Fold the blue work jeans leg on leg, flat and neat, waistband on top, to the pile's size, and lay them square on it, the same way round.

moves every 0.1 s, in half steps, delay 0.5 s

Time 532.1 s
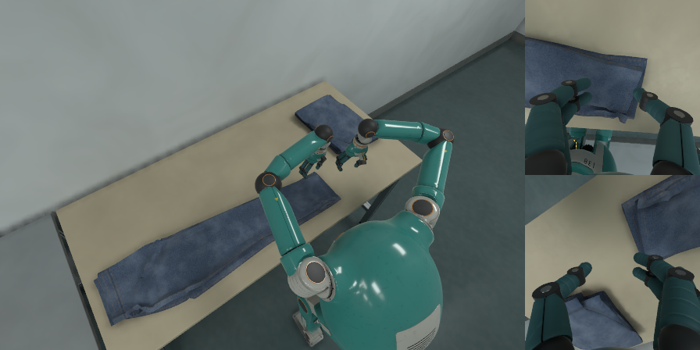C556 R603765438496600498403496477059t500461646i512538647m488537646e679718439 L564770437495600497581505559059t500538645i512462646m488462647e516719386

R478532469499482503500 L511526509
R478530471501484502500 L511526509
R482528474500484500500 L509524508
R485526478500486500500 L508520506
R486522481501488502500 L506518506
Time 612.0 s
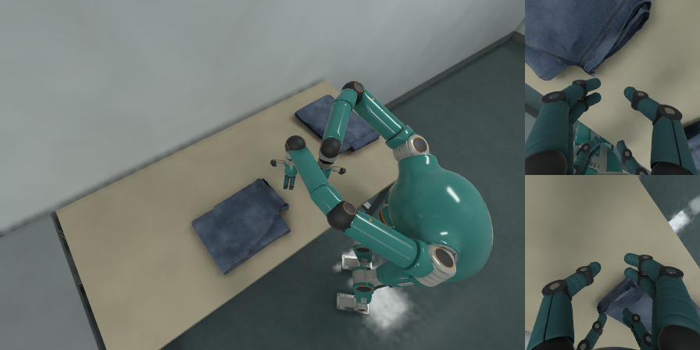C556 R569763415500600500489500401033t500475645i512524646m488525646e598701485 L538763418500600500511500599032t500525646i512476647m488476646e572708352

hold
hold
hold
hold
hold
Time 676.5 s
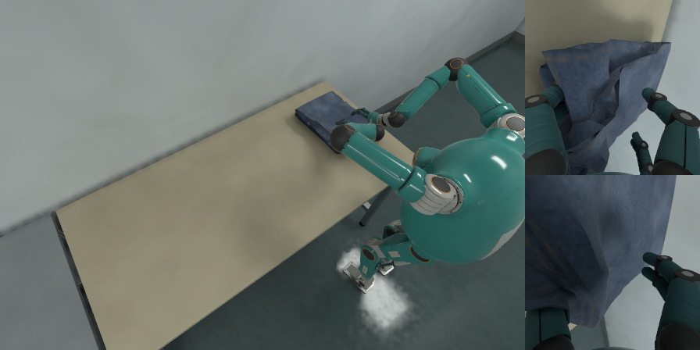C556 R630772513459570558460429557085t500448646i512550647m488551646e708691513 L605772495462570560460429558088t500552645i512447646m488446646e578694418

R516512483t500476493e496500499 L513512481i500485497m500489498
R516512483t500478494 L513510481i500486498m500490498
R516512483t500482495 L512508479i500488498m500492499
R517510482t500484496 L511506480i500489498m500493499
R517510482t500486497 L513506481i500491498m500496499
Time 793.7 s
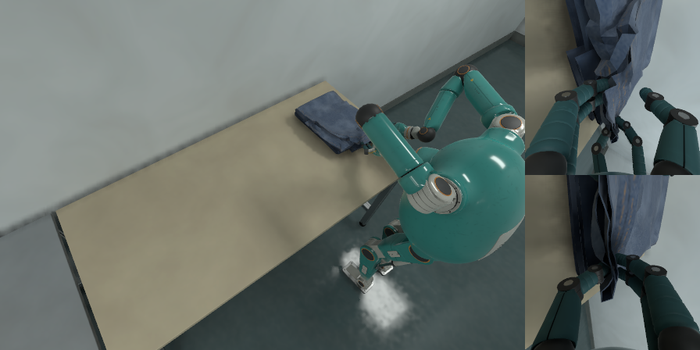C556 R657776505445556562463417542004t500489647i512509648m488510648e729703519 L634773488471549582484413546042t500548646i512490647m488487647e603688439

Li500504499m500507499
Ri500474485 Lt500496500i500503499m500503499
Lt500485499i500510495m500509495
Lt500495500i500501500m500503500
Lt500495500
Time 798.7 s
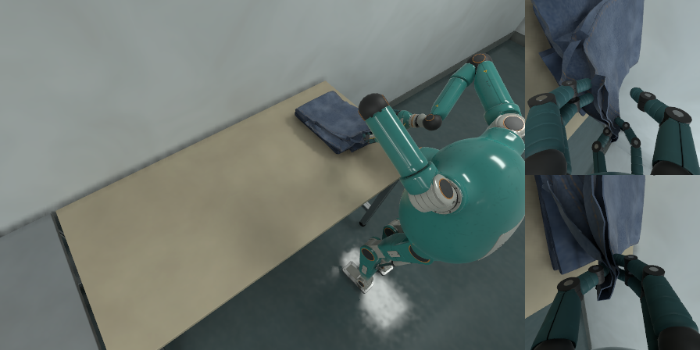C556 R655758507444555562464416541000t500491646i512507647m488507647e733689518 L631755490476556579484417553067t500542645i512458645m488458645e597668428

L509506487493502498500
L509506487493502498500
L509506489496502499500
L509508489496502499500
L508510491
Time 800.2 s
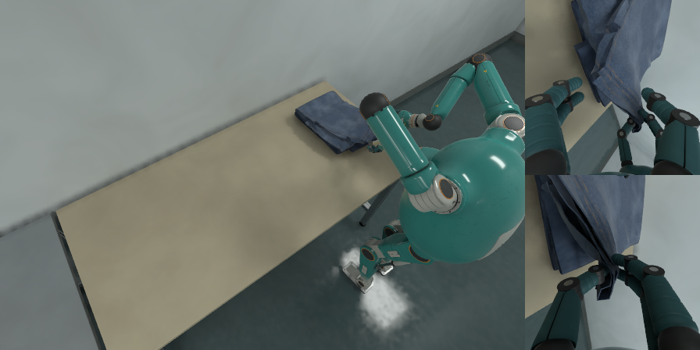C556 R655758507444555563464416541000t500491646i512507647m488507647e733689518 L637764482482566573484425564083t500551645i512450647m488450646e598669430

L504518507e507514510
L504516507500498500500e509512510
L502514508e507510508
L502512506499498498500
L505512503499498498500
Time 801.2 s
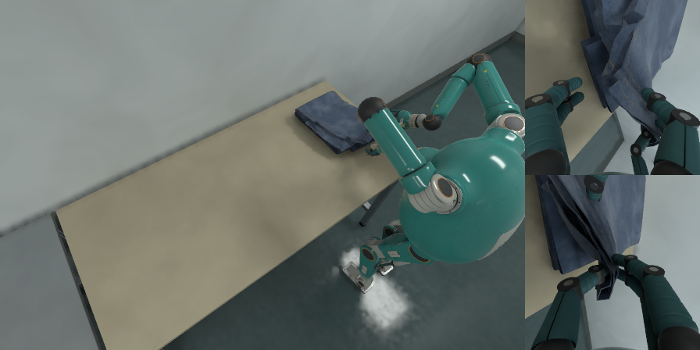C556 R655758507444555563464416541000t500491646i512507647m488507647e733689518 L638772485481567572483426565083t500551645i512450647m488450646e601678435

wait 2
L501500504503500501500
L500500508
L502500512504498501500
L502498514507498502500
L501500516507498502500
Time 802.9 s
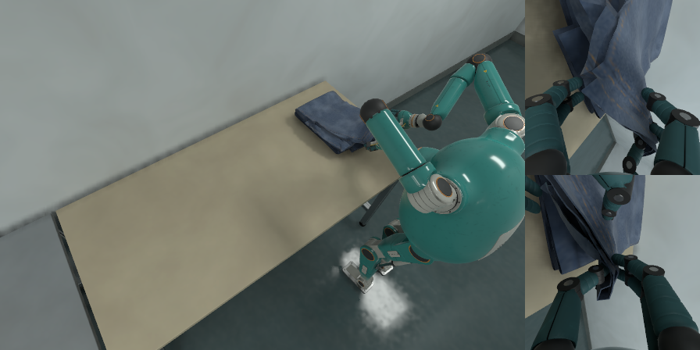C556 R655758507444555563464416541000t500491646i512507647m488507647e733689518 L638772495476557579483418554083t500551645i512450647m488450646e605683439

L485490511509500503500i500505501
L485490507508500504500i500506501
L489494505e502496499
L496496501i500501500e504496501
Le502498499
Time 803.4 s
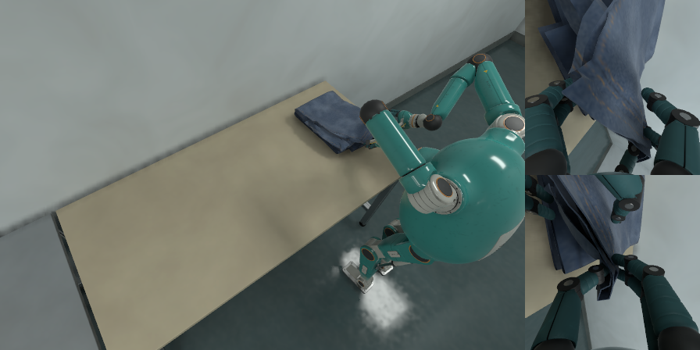C556 R655758507444555563464416541000t500491646i512507647m488507647e733689518 L637770498475553581484415550085t500551645i512446646m488450646e604684439

Li500499500
hold
hold
hold
hold
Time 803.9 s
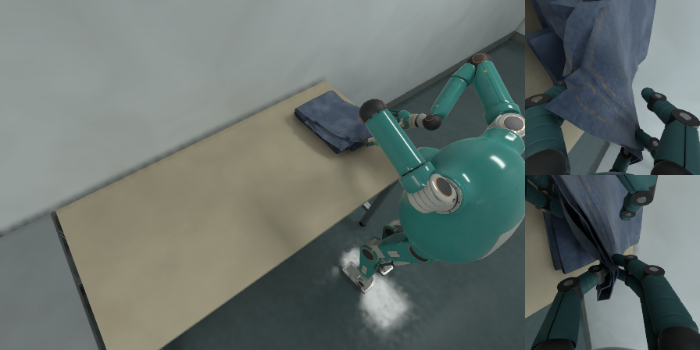C556 R655758507444555563464416541000t500491646i512507647m488507647e733689518 L635769499474550582485414548083t500551645i512451646m488450646e604683438

L499496496t500496500i500504500m500505500
L498492494t500495500i500505500
L496490495502500499500i500505500m500506500
L496490495t500497500i500505500m500505500
L498488492500498500500i500505500m500505500
L500488492i500505500m500505500
L501488491t500497500i500505500m500505500
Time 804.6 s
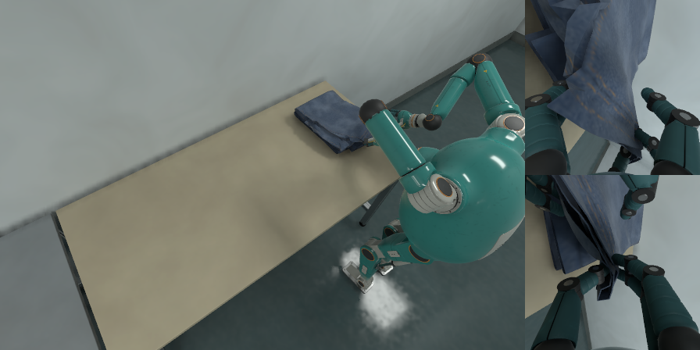C556 R655758507444555563464416541000t500491646i512507647m488507647e733689518 L635768498474550582485414548077t500547645i512453646m488454646e604682438

L501488489t500495500i500505500m500505500
L499490490i500505500m500505500
L499490490t500495500i500505500m500505500e504488499
L500490492t500495500i500505500m500505500
L500492492t500495500i500505500m500505500
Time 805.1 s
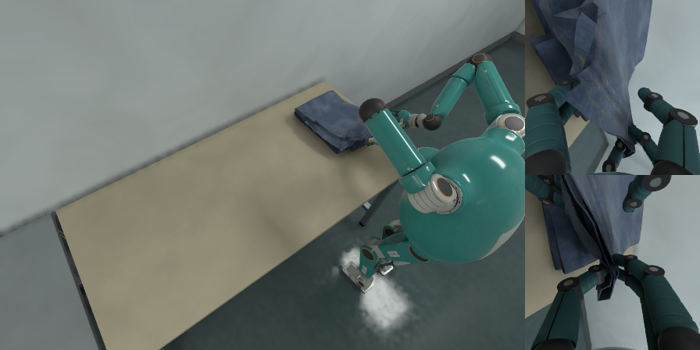C556 R655758507444555563464416541000t500491646i512507647m488507647e733689518 L634765496473550582484413547069t500545645i512458647m488460646e603680437

L497492490501498502500t500495500i500505500m500505500
L495494491t500495500i500505500m500505500
L498496492t500495500i500505500m500505500
L498494494t500495500i500505500m500505500
L498494494t500495500i500505500m500505500
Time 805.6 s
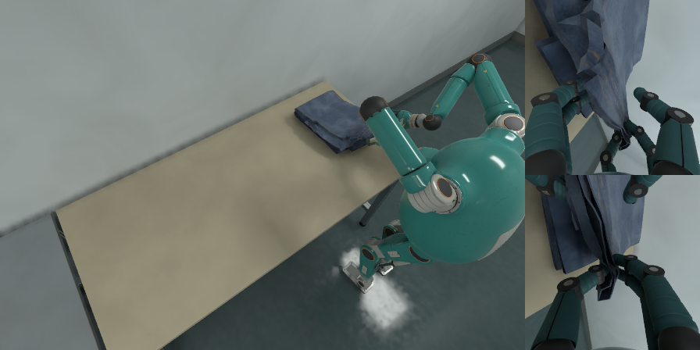C556 R655758507444555563464416541000t500491646i512507647m488507647e733689518 L634762493473550582484413547054t500537645i512465647m488467646e602677436

L499494496t500495500i500505500m500505500
L499496496502498499500t500495500i500505500m500505500
L499496496t500495500i500505500m500505500
L499496496t500495500i500505500m500505500
L497494497t500495500i500506500m500505500
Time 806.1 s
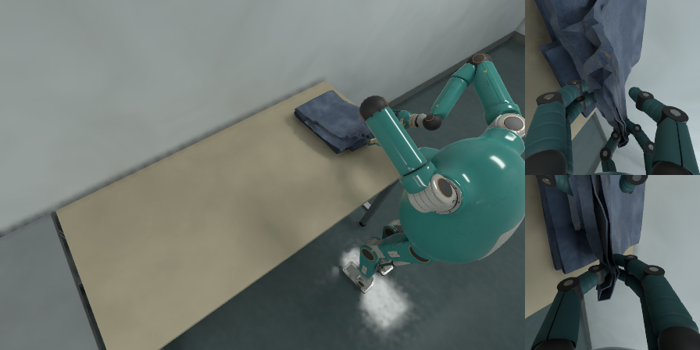C556 R655758507444555563464416541000t500491646i512507647m488507647e733689518 L633761492472549582485413547042t500531645i512470647m488473647e602676435

L499496496t500495500i500506500m500505500
L499498496t500495500i500506500m500505500
L499496498t500495500i500506500m500505500
L499496498t500495500i500506500m500505500
L499498498t500495500i500506500m500505500
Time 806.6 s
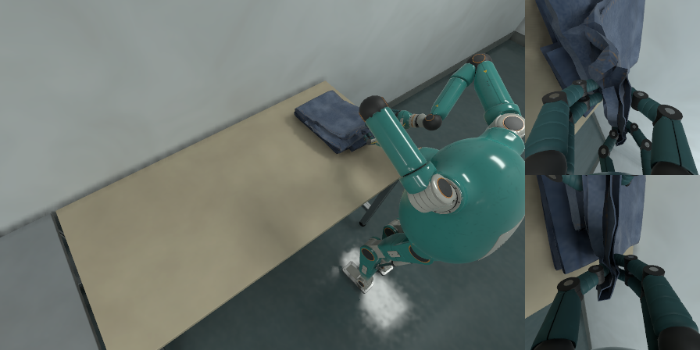C556 R655758507444555562464416541000t500491646i512507647m488507647e733689518 L633760491472549582484413546028t500523645i512477647m488479647e601675434

L499498498500498500500t500495500i500507499m500505500
L499496498t500495500i500507499m500506500
L500496500t500494500i500507500m500506500
Lt500494500i500506500m500506500
L498498501t500493499i500507499m500507499
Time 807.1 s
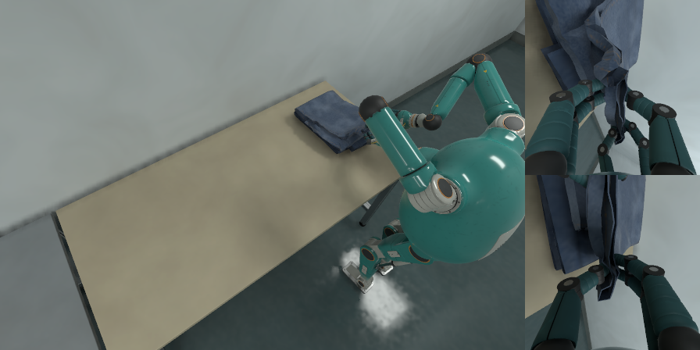C556 R655758507444555562464416541000t500491646i512507647m488507647e733689518 L633759490471549582484413546014t500516646i512485647m488486647e601675434

Lt500492499i500508499m500508499
Lt500497498i500508498m500509498
Lt500495498i500504498m500505498
Lt500483492i500514494m500514493
Lt500471485i500521489m500522488
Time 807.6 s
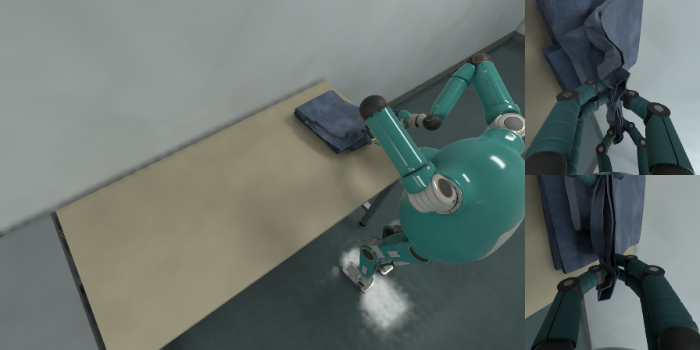C556 R655758507444555562464416541000t500491646i512507647m488507647e733689518 L632758490471549582483413546005t500513647i512490648m488490648e600674434

Lt500464478i500528485m500528484
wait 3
R498494501e486472494 L498492501e506490498
R499486503e472442486 L497484503
R497478503e468420477 L495478506
R495474504e473420473 L495474506498498501500
R494464508500498500500e492434473 L492464509
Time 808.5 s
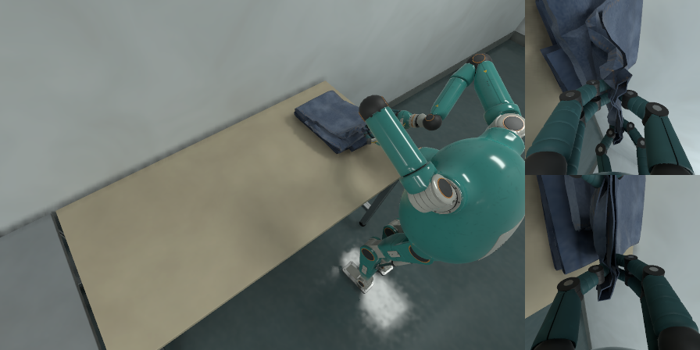C556 R655758507444555562464416541000t500491646i512507647m488507647e733689518 L632758490471549582483413546002t500511647i512492648m488493648e600674434

R495462510e514452483 L491462511497500499500
R491454513e525464486 L490454516497500499500
R486446515503500501500e527462485 L487446519497500499500
R484444517503498501500e528462483 L483446520496498499500
R485446519e530464482 L483446520
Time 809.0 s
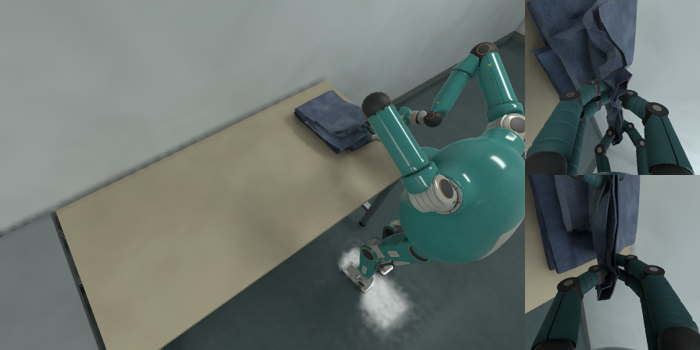C556 R654752509444554563464416540000t500491646i512507647m488507647e727671512 L631752492470549582483413547002t500511647i512492648m488493648e601667431

R486448521501500502500e529470485 L483448520
R482444522503500503500e524470484 L480444525
R480450523e519476486 L479450525
R479448525503500501500e517478486 L477448526503500501500
R477448528e512478486 L477450526
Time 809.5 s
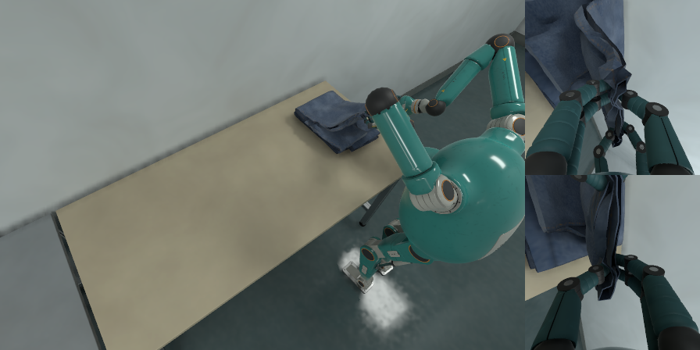C556 R650737514443553562464415539000t500491646i512507647m488507647e734661508 L627737497470553580482415549002t500511647i512492648m488493648e599656422

R477454528503498503500e511482488 L477454528503500501500
R476452530 L476452530505500503500
R476456530503500503500 L474456531505500503500
R474458531506500505500 L472458532505500503500
R473458534506500505500 L473458534507500502500
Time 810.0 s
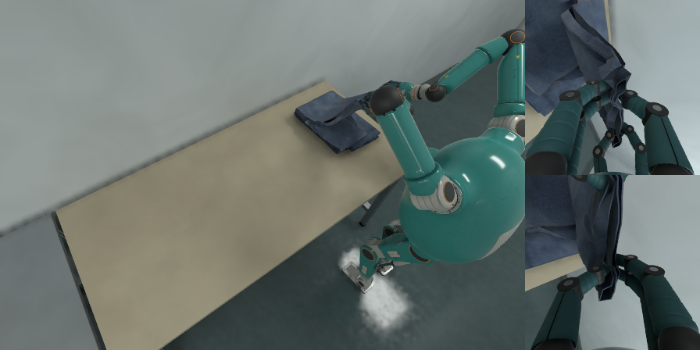C556 R645724520443552563465414538000t500491646i512507647m488507647e739654504 L622724503470552580482414548002t500511647i512492648m488493648e598649414

R473460535504500505500 L471460536507500502500
R471462536506500505500 L469462537508500504500e499498498
R470466539506500505500e487494498 L469464537508500504500e503496501
R470466539506500506500e484494497 L470468539508500504500e499504504
R470462539506500506500e484496497 L468464539508500504500e499504503
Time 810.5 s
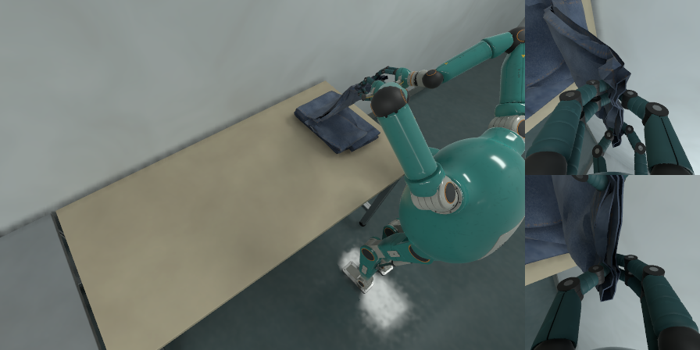C556 R638712529441548565468412535000t500491646i512507647m488507647e739651502 L615712512469547582483412544001t500511647i512492648m488493648e597647411

R469472541506500505500e480502502 L466472540507500502500e499508509
R467474544506500505500e478506503 L467476542507500502500e499512511
R467474544506500506500e476506505 L465476542508500504500e500512513
R467474542506500506500e476506503 L466472544508500504500e502512514
R467482544506500505500e473512506 L465482542507500502500e500518519
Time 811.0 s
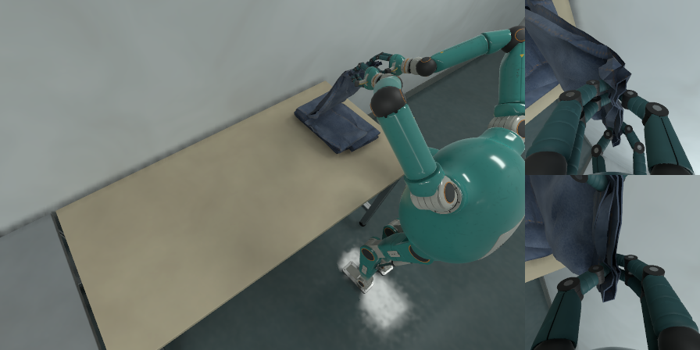C556 R629702540439542567472409531000t500491646i512507647m488507647e735650501 L606702523468541585486409539001t500511647i512492648m488493648e597647412

R466480546506500506500e472512504 L464480545509500501500e500520521
R466486546506500505500 L464484545508500504500e501524525
R466480546506500506500 L464480545508500504500e506522525
R466488544506500505500 L464488545507500502500e506526527
R464490547506500505500 L462492545507500502500
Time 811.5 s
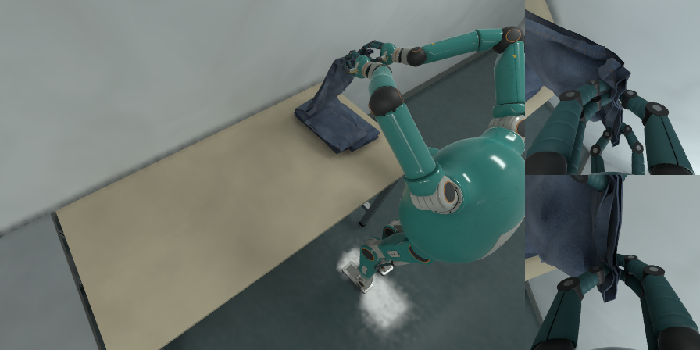C556 R620695552437536569476407526000t500491646i512507647m488507647e728652502 L597695535467535588487406533001t500511647i512492648m488494648e597650416

R465496549506500505500 L462494545507500502500
R466500546504500505500 L464500545505500503500
R469506543504500505500 L465506542505500503500
R474510539 L469510537
R477514534503500501500 L472514532504500501500
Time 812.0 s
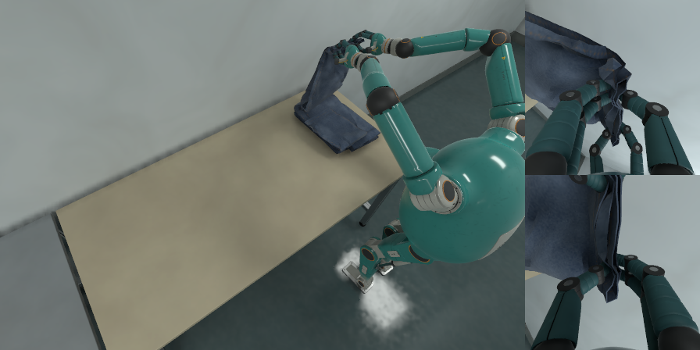C556 R609691566435529571480404521000t500491646i512507647m488507647e718656503 L586692549466529590490404527001t500511647i512492648m488494648e599657423

R482514529503500501500e467524502 L477512528
R484516524503502503500e473522500 L482514522503500501500
R489512520 L484510517
R494508514 L487508512
R499502509 L494502506
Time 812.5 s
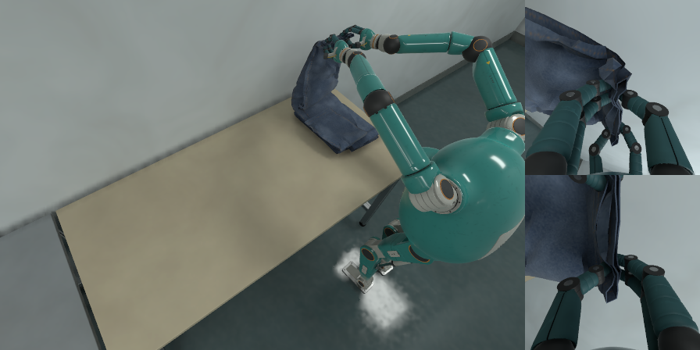C556 R601694576434526571482403519000t500491646i512507647m488507647e708664505 L578694559466526591491403524001t500511647i512492648m488494648e602668432

hold
hold
hold
hold
R503500501
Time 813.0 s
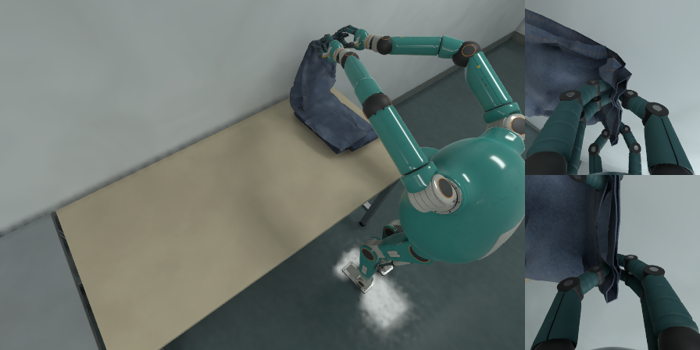C556 R598696580434524571484403518000t500491646i512507647m488507647e703668505 L575697563466525591491403523001t500511647i512492648m488494648e605675436

hold
hold
hold
hold
hold
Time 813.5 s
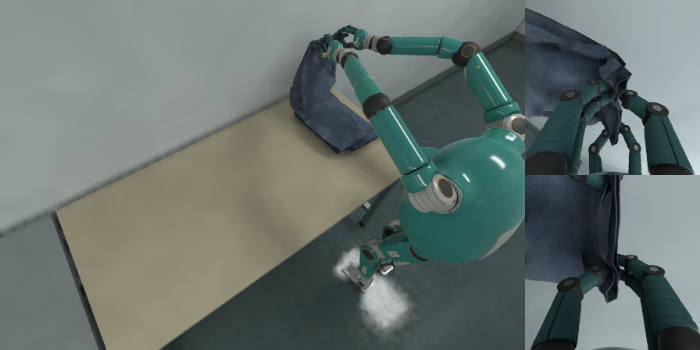C556 R598696580434524571484403518000t500491646i512507647m488507647e703669505 L575697563466525591491403523001t500511647i512492648m488494648e605675436

hold
hold
hold
hold
hold
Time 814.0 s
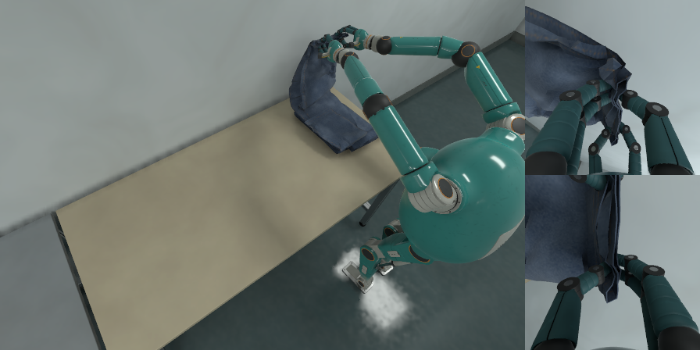C556 R598696580434524571484403518000t500491646i512507647m488507647e703669505 L575697563466525591491403523001t500511647i512492648m488494648e605675436

hold
hold
hold
hold
R507498496500500500500 L502498493
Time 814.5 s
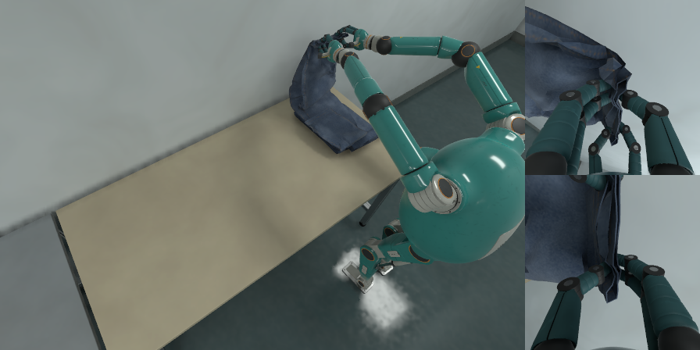C556 R598696580434524571484403518000t500491646i512507647m488507647e703669505 L575697563466525591491403523001t500511647i512492648m488494648e605675436

R512498490 L507498487
R514496483499500498500 L511496482
R519496480 L514496479498498501500
R523496474497500499500 L518494471497500499500
R526498469497500499500 L523496468497500499500
R528498462497500497500 L526496463497500499500e487462471
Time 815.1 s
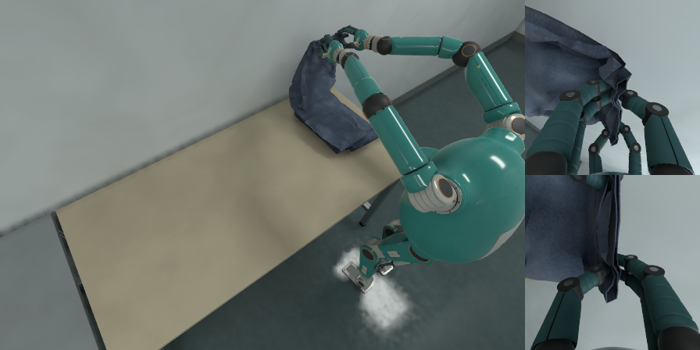C556 R599696578434525571483403518000t500491646i512507647m488507647e704668505 L576697562466525591491403523001t500511647i512492648m488494648e603674435

R532496461497500497500 L529496458496500499500
R535496458497500497500e539472496 L530496455495500497500
R534502456497500497500e536474495 L532502454495500497500
R533506456497500497500e534478496 L531506457495500497500
R533510458495500497500 L531512457495500497500
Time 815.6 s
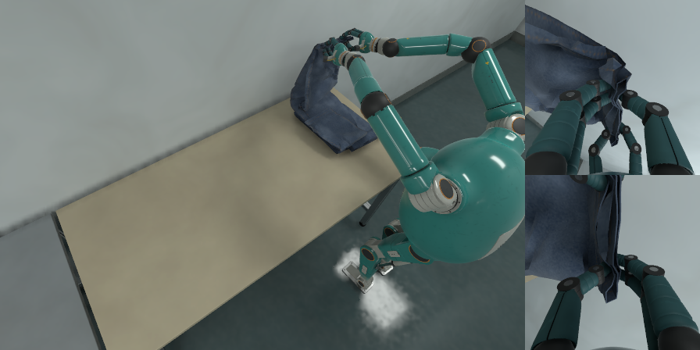C556 R605696570435528571481404520000t500491646i512507647m488507647e712663506 L582696553466527590490404526001t500511647i512492648m488494648e599666429

R533520458494500495500 L533520456495500497500
R533520458496500495500 L531520457496500499500
R531522459497500497500 L529522460494500500500e496482480
R532524461495500497500e525492499 L529524460493500498500e500484485
R532524461494500495500 L529524460495498497500e495488485
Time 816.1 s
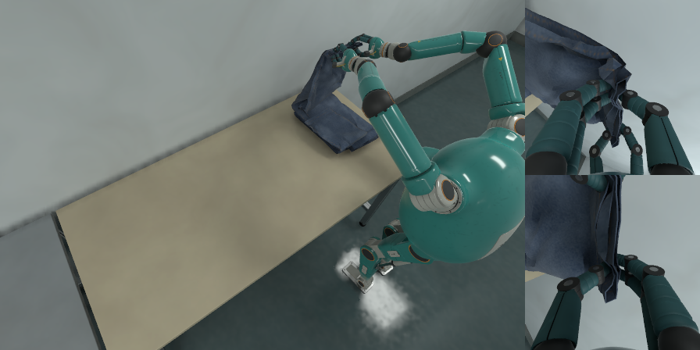C556 R613698559436532570479405523000t500491646i512507647m488507647e722657505 L590698543467532589488405530001t500511647i512492648m488494648e596658421

R530524461496500495500 L529524460495500497500e496490487
R528530462496500495500 L527530460493500498500
R528524462497500497500 L528526462
R528530462494500495500 L528530462496500499500
R529532464494500495500 L526532463493500498500e501496497
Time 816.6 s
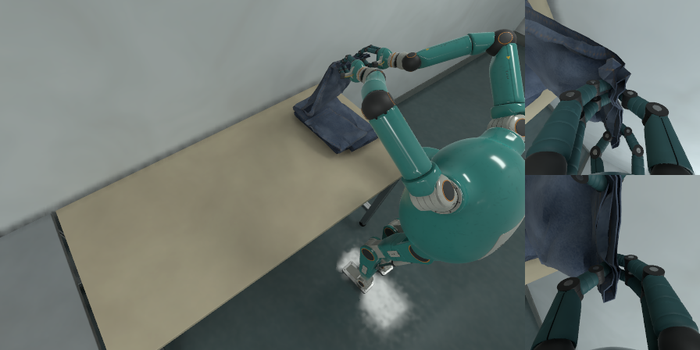C556 R623705547437537568475407528000t500491646i512507647m488507647e729655505 L599705531468537587487407535001t500511647i512492648m488494648e594655416

R527532466497500497500e511500501 L525532465
R527534466497500497500e506500500 L525534465495500497500
R525534465494500495500 L523534466493498498500
R523538468494500495500 L523536468493498498500
R524540470496500495500 L524542470495500497500
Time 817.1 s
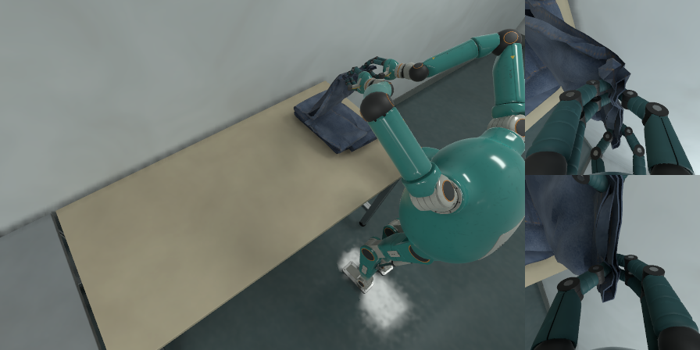C556 R629712538439542567472409531000t500491646i512507647m488507647e733656505 L605713522468542585485409539001t500511647i512492648m488494648e592654414

R525540471497500497500 L522540470495500497500
R523540472495500497500 L522540470496500499500e501508510
R521540473495500497500e495510506 L521542473496500499500e504508513
R521542473497500497500e492510507 L521544473496500499500
R521542473499498496500e490516507 L519542473
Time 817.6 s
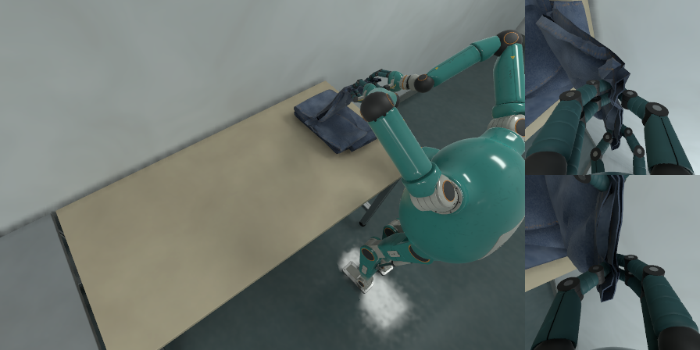C556 R636722529440546566469411534000t500491646i512507647m488507647e734658506 L612723513469546583483411543001t500511647i512492648m488494648e592656415

R520548475497498497500e488522510 L517546474497500499500
R518546478497500499500 L516546476497500499500
R518546478497500499500 L516546478497500499500
R516548478 L515548481497500499500
R516548483499500498500e478528511 L513546481497500499500e505528522
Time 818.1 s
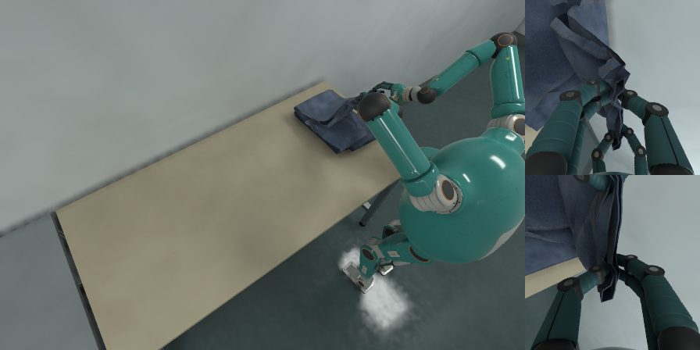C556 R642734521441550564466413537000t500491646i512507647m488507647e732662509 L618734505469550581483413546001t500511647i512492648m488494648e592659419

R514548483 L513546481e507524521
R512542486499500498500 L510542484498500501500
R509536489497500499500 L509538487
R508534491 L507534489
R506528492 L504528492
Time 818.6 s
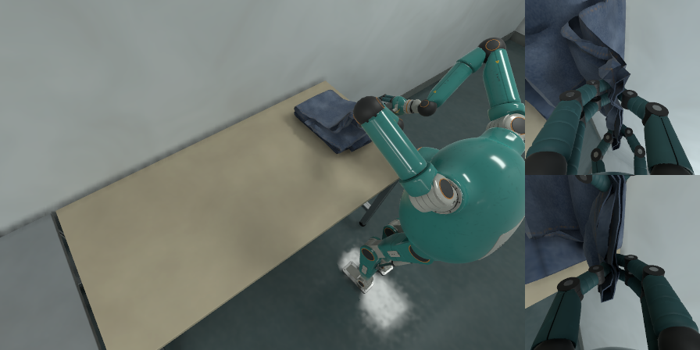C556 R646747516442552563465414538000t500491646i512507647m488507647e728669512 L622747500470552580482414548001t500511647i512492648m488494648e592667424

R505520494m500475486 L503520495497498499500
R505514496 L503514495
R504508499 L501508497500500500500
R502504499499500498500
hold
